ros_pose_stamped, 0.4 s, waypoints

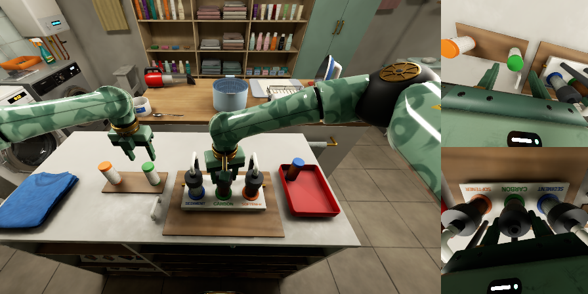R 436 -8 133, 0 0 -100, -22 98 0, 57. L 500 273 163, 0 0 -100, -1 -100 0, 62. Base. Head 0 45. Camera 126 1 589, 71 0 -71, 1 -100 0
right_pose: {position: {x: 0.4357, y: -0.0082, z: 0.1325}, orientation: {x: -0.108, y: 0.994, z: 0.000, w: 0.002}}
right_gripper: {position: 0.0571}
left_pose: {position: {x: 0.4998, y: 0.2735, z: 0.1632}, orientation: {x: 1.000, y: -0.005, z: 0.000, w: 0.002}}
left_gripper: {position: 0.0621}
base: {forward: 0.0000, left: 0.0000, turn_left: 0.000}
head: {pan: 0.007, tilt: 0.786}

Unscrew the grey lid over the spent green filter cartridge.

right_pose: {position: {x: 0.4343, y: -0.0089, z: 0.1310}, orientation: {x: -0.541, y: 0.841, z: -0.003, w: -0.001}}
right_gripper: {position: 0.0471}
left_pose: {position: {x: 0.4992, y: 0.2733, z: 0.1635}, orientation: {x: 1.000, y: -0.005, z: 0.000, w: 0.001}}
head: {pan: 0.005, tilt: 0.786}
